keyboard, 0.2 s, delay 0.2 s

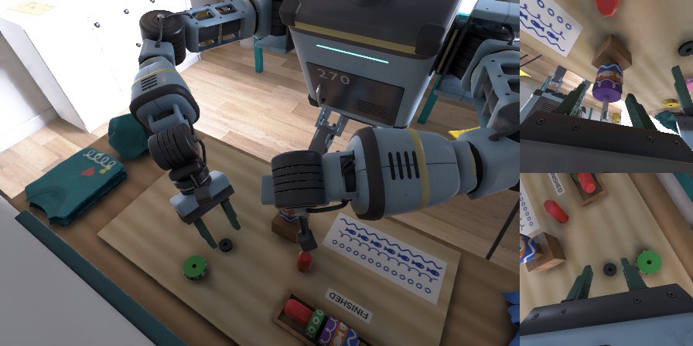R -100 543 307, 33 87 -36, -74 1 -67, 51. L 46 482 352, 4 86 51, -100 0 7, 72. Base. Camera 1416, -3 75 66, 100 4 0

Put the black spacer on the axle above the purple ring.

R> a1 f15 L> a1 r13 s18
